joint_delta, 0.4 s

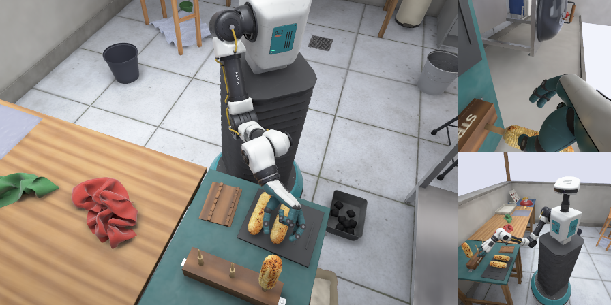R joints 32 0 102 8 -68 -74, 652 -241 177, 68 -46 -56, 56 83 1, 52, tips 15 14 124, 23 81 126, 6 81 125, -10 40 66, -21 39 60. Torso joints 315. Base. Camera 949 -483 989, -58 20 -79, 32 95 0

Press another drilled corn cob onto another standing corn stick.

R551502498581249707502t500498500i500500500m500500500r500500499l500500500 B500500500
